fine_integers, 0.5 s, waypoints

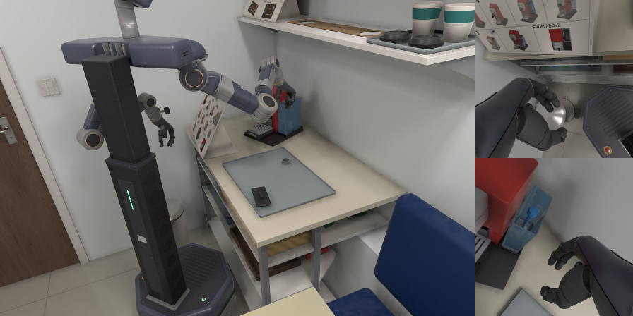R 573 -364 221, -15 8 -99, 86 -49 -17, 35, tips 15 21 125, 24 72 126, 6 72 125, -10 40 66, -22 39 59. L 215 119 114, -37 -3 -93, -93 9 37, 34, tips 15 -22 124, 24 -71 125, 7 -71 125, -10 -40 66, -22 -39 59. Base. Camera -915 -952 827, 75 45 -48, 46 -88 -9
57341,-36445,22101,-25894,-15042,1444,3545,1483,2148,12466,2359,7193,12559,578,7192,12517,-956,3982,6632,-2162,3925,5902,21466,11872,11360,19147,-20746,-3378,3399,1508,-2222,12444,2392,-7141,12498,653,-7101,12517,-1023,-4020,6579,-2154,-3910,5932,0,0,0

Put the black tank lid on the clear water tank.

38357,-39961,18924,-25976,-13773,2109,3542,1460,2122,12439,2380,7215,12490,580,7184,12551,-960,4026,6592,-2147,3925,5905,21599,11106,11458,18898,-21291,-3376,3412,1523,-2178,12460,2391,-7145,12496,645,-7084,12510,-1034,-4020,6523,-2085,-3881,5943,-13,1,2
